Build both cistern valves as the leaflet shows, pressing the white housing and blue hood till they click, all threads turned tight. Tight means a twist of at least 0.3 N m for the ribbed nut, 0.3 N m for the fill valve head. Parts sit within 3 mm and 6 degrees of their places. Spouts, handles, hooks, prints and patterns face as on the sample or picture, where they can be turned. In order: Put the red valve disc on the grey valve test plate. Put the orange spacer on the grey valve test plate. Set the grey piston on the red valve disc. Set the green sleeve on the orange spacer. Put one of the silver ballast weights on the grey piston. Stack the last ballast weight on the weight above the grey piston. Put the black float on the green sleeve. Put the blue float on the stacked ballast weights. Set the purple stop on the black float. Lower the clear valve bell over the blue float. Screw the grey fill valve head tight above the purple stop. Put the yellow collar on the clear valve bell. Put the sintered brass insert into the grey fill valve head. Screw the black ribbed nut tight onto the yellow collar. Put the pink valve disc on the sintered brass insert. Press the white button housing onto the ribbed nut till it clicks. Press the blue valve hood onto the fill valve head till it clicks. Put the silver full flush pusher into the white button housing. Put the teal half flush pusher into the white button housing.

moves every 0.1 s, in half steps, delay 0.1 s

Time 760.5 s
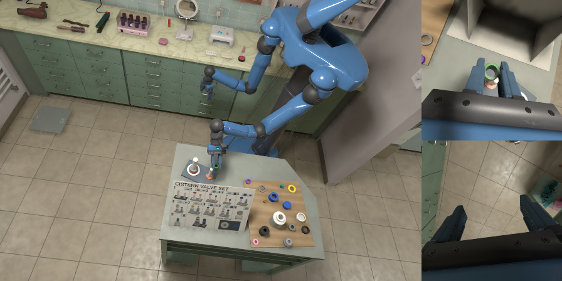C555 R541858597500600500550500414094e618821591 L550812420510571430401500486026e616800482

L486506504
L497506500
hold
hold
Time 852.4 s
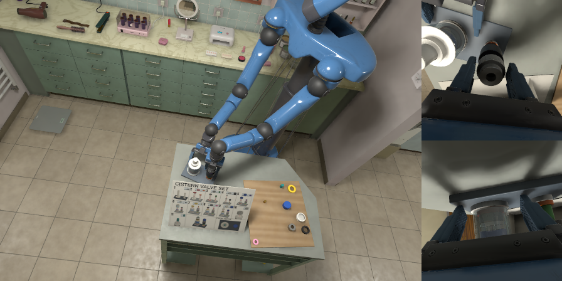C555 R530846439473569433593500462094e588787543 L549822423500600500599500489054e616778464

L499502499500396500500
L497504497500396500500
L497504497500398500500
L497502497500398500500
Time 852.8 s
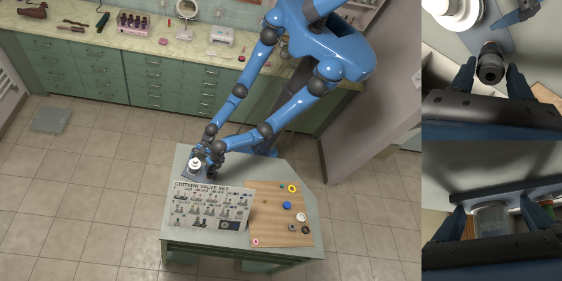C555 R530846439473569433593500462094e588787543 L549822423500600500572500570054e616778464

L499502499500398500500
L499502499500398500500
L497502497500396500500
L497502497500396500500
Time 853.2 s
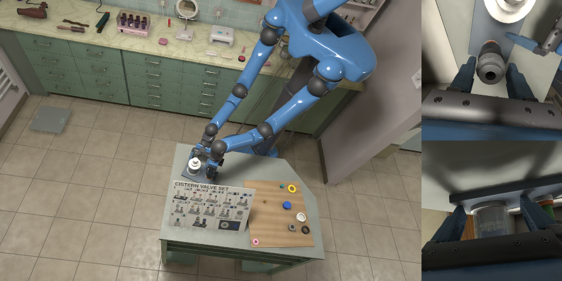C555 R530846439473569433593500462094e588787543 L549822423500600500511500599054e616778464

L497502497500404500500
L499502499500440500500
hold
hold
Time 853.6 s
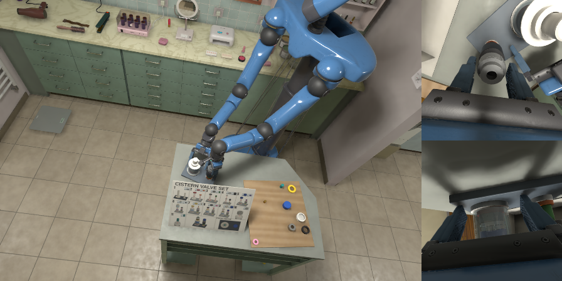C555 R530846439473569433593500462094e588787543 L549822423500600500465500594054e616778464

L497504497500500500494
hold
hold
L497502497501500499494
